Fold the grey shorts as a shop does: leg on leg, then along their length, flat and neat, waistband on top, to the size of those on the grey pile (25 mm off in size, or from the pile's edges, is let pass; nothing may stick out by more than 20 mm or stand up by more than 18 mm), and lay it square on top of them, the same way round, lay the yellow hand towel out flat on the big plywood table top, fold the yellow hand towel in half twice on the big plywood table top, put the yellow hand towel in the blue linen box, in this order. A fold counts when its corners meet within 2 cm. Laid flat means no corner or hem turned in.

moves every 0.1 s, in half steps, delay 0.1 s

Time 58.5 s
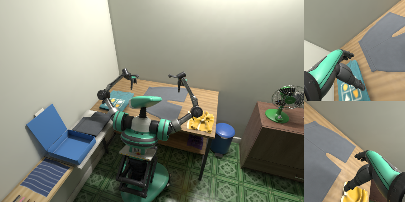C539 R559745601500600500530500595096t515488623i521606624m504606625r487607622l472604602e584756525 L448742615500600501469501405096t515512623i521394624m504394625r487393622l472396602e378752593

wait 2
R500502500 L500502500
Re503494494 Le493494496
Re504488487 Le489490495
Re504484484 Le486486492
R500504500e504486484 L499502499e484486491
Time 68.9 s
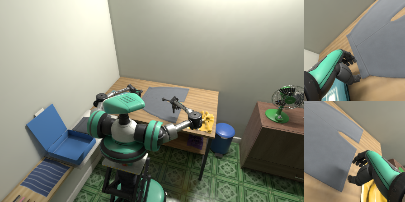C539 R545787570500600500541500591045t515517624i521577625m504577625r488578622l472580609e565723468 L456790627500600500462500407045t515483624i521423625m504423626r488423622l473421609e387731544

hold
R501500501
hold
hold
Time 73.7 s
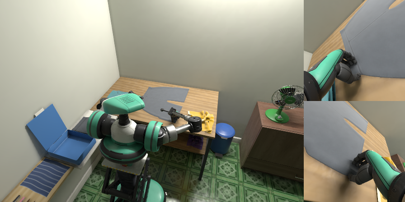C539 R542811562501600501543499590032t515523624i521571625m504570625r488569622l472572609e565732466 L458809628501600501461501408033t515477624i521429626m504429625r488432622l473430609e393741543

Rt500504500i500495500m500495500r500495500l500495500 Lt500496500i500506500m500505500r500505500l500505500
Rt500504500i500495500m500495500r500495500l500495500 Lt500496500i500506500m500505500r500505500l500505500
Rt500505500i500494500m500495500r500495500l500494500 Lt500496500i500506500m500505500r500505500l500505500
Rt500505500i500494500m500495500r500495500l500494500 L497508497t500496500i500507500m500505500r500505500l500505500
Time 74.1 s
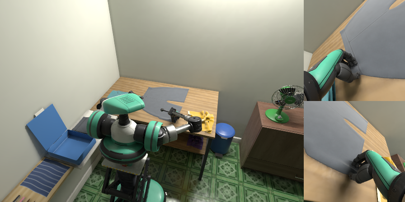C539 R542811562501600501543499590022t515528625i521565626m504565625r488562622l472566609e565732466 L458809628501600501461501408024t515473624i521434626m504434625r488438622l472436609e393741543

Rt500505500i500494500m500495500r500494500l500494500 Lt500495500i500507499m500505500r500505500l500505500
R500508497t500505500i500493500m500494500r500494500l500494500 Lt499495500i500508499m500505500r500505500l500505500
Rt500505500i500493500m500494500r500494500l500494500 L499508499t499495500i500508499m500505500r500505500l500505500
Rt500505500i500493500m500494500r500494500l501494500 L499506499t500494500m500505500r500505500l500505500
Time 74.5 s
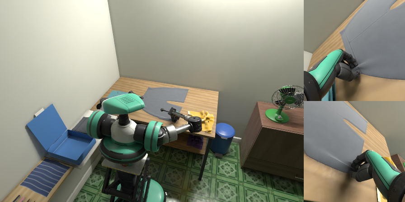C539 R542811562500600501543499590012t515533625i521560626m504560626r488556622l472559609e565732466 L458809628501600501461501408015t515469625i521440626m504439625r488444622l472442609e393741543

R498508496t500506499i500492499m500494499r500494500l501494500 Lt500494500i500507500m500505500r500506500l500505500
Rt500506499i500491498m500493499r500494500l500494500 Lt500493500i500507500m500505500r500506500l500505500
R500508497t500507499i500496498m500494499l500495500 Lt500492499i500508499m500505500r500506500l500505500
Rt500502500i500497499m500494500 Lt500491499i499504499m500505500
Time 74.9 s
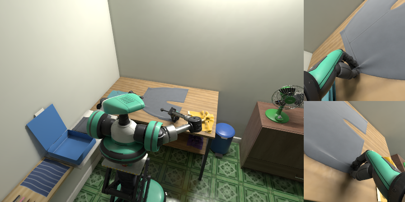C539 R542811561500600501543499590004t515535625i521555626m504554626r487549622l472551610e565732466 L458809627501600501461501408006t515466626i522445627m504445626r487450622l472448609e393741543

Rt500502499m500494499 Lt500496498m500506499
Rt501516494i499491497m501495497 Lm500507499
Rt503530488i499485494m501492495 Lt500487496i500509497m500503498r500501499
Rt505539481i498480491m501490494 Lt502472491i499515494m500506496
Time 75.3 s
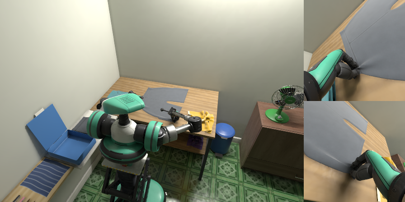C539 R542811562500600500543500590000t515537625i522552625m504552626r488547622l472549610e565732466 L458809628500600500460501408004t515467626i521448626m504448626r487453622l472451609e393741543

Lt504460483i498520491m501508494
Ri497481491 Lt505458479i497521490m501510494
hold
hold
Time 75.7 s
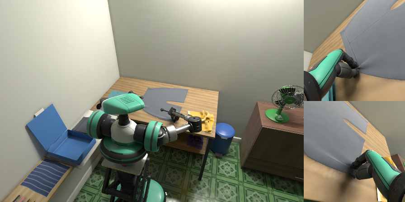C539 R541811561500600500543500590000t515539625i521552626m504552626r488547622l472549610e565732466 L458809627500600500461500408001t516463625i522447626m505446626r487452622l472451609e393741543

Lt504460480
hold
hold
hold
hold
L499506501
hold
hold
hold
hold
L500508500
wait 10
R503504497 L497502500
R503500497 L499498499
R503492497 L499492499
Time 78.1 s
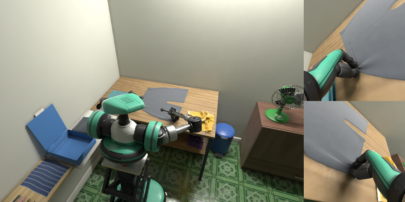C539 R541810561500600500543500590000t515539624i520552626m504552626r488547622l472549610e565732466 L458809627500600500461500408001t516463625i522447626m505446626r487452622l472451609e392741543

R501482496 L497486497
R498474493 L497478494500498500500
R497470492 L496476493
R495472490 L494480489
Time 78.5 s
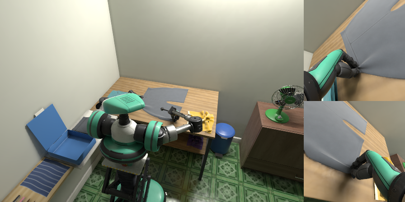C539 R542807560500600500544500590000t515539624i520552626m504552625r488547622l472549610e566730464 L458805626500600500461500408001t516463625i522447626m505446626r487452622l472451609e390739544

R494476489 L494482489
R494476486 L493484487
R494476483 L492486482
R491478480 L490486479
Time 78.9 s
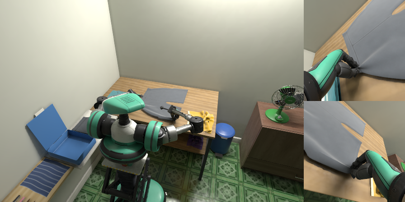C539 R540801558500600500543500590000t515539624i520552626m504552625r488547622l472549610e567729461 L456802624500600500462500408001t516463625i522447626m505446626r487452622l472451609e385737544

R489480476 L489486476
R488480475 L487488473
R488480475499498501500 L486490471
R488482472 L486490471
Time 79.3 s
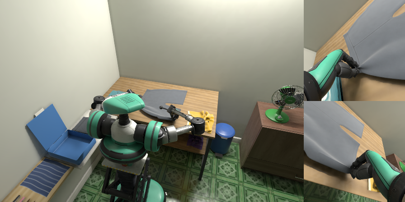C539 R539798554500600500544500590000t515539624i520552626m504552625r488547622l472549610e568728458 L454800619500600500462500408001t516463625i522447626m505446626r487452622l472451609e380735543

R488484472e505490480 L488492469e472486495
R486486471e504490482 L486492471
R488486472 L488492472
R488490472 L488496472
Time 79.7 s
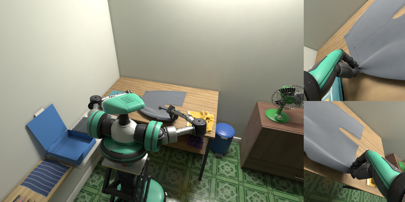C539 R536794547500600499543501590000t515539624i520552626m504552625r488547622l472549610e570726452 L451798612500600500462501408001t516463625i522447626m505446626r487452622l472451609e372733541

R488490475500498500500 L488496472
R488490475 L488496472
R489492473 L488496472
R488492472 L488496472
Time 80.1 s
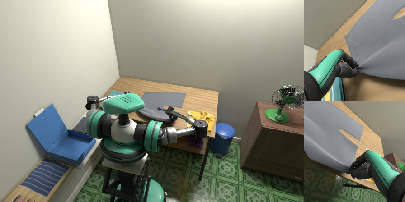C539 R533792542500600500542500591000t515539624i520552626m504552625r488547622l472549610e570726448 L449797606500600500462500408001t516463625i522447626m505446626r487452622l472451609e367732540

R488492472 L488496472
R487492473 L488496472
R487492473 L487498473499500501500
R488494472500498500500 L488498472
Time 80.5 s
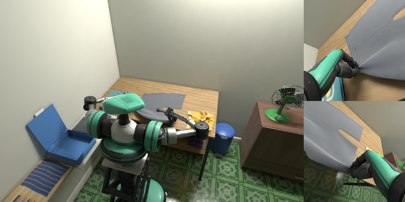C539 R531790536500600500542500591000t515539624i520552626m504552625r488547622l472549610e571727444 L446797601500600500462500408001t516463625i522447626m505446626r487452622l472451609e362732538

R488494472 L486498471
R486496471 L486498471
R486496471 L486498471e481492491
R489496473 L489498473
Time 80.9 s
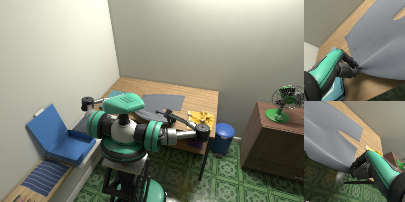C539 R528789530500600500541500591000t515539624i520552626m504552625r488547622l472549610e571727439 L444796595500600500462500408001t516463625i522447626m505446626r487452622l472451609e357731535

R491498478 L490496479
R493500485 L493498485
R494500489 L494500489
hold
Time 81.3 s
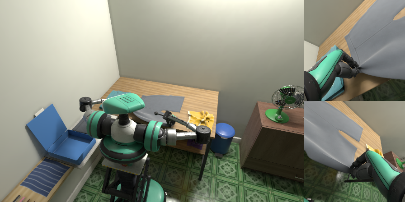C539 R526789526500600500541500591000t515539624i520552626m504552625r488547622l472549610e571727437 L442796590500600500462500408001t516463625i522447626m505446626r487452622l472451609e355731534

hold
hold
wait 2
R500492500 L500496500
R502484504500498500500 L501492501
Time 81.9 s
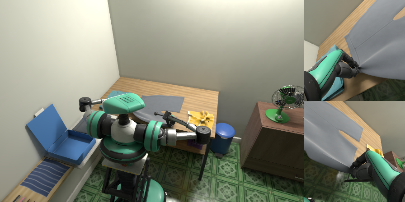C539 R526789525500600500541500591000t515539624i520552626m504552625r488547622l472549610e571727437 L442796590500600500462500408001t516463625i522447626m505446626r487452622l472451609e355731534

R503474508 L502490504
R505468513 L502488507
R506460517 L503484508
R506456520500498500500 L505482510
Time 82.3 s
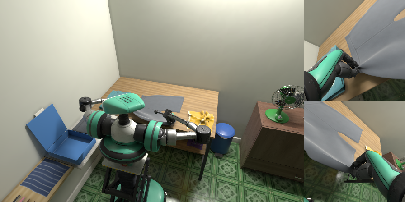C539 R527784528500600500540500591000t515539624i520552626m504551625r488547622l472549610e571726438 L442794591500600500462500408001t516463625i522447626m505446626r487452622l472451609e355730534

R509454522 L505480513
R511456524500498500500 L505480513
R509458525e498480520 L505480513
R509458525500498500500 L505480515
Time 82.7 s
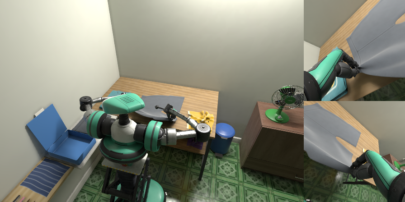C539 R529774533500600500539500592000t515539624i520552626m504551625r488547622l472549610e571723441 L443790594500600500461499408001t516463625i522447626m505446626r487452622l472451609e357729535

R512458528 L506480517
R511460529 L507478515
R512462531 L507480515e511488505
R514462532 L508480518e511486505
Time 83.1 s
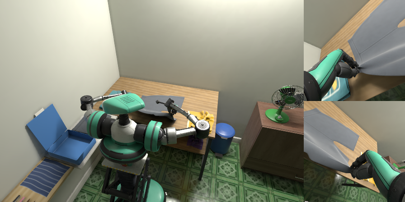C539 R531766539500600500538501592000t515539624i520552626m504551625r488547622l472549610e570720445 L445786597500600500462499408001t516463625i522447626m505446626r487452622l472451609e359728536

R515464534 L508480521
R516466535 L508480521
R517468538 L508480521
R517468538 L509482520
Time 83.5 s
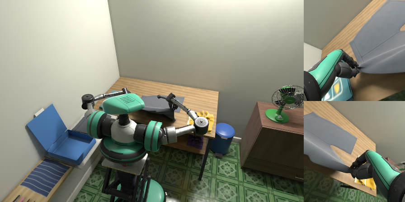C539 R534758546500600499538501592000t515539624i520552626m504551625r488547622l472549610e569717451 L446782602500600500462499408001t516463625i522447626m505446626r487452622l472451609e362726538

R517472538 L509484520501498499500
R517472538 L509484522
R517474541 L509484522500500500500
R518476542 L511486524
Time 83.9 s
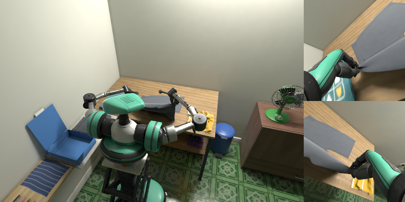C539 R537753555500600499538501592000t515539624i520552626m504551625r488547622l472549610e567715457 L448779606500600500462500407001t516463625i522447626m505446626r487452622l472451609e366725539

R520480543e487484531 L511488524
R520480543 L509490525
R518482542 L509490525
R518486542 L511492524
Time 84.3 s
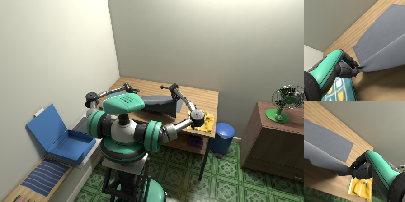C539 R541748564500600499538501592000t515539624i520552626m504551625r488547622l472549610e564712464 L450776612500600500462499407001t516463625i522447626m505446626r487452622l472451609e371725541

R520488543 L511492524
R520490546 L511494524
R520490546 L509494525
R520490543 L509494525
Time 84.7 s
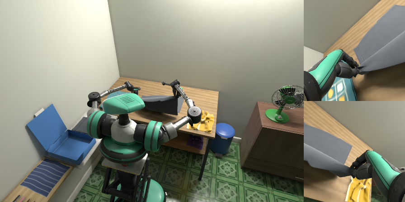C539 R545746574500600499538501592000t515539624i520552626m504551625r488547622l472549610e561712471 L453775617500600499462499407001t516463625i522447626m505446626r487452622l472451609e376725542

R517494538 L509496522
R514496532 L508498518
R512496525e486492520 L505498513
R509496517 L503498508
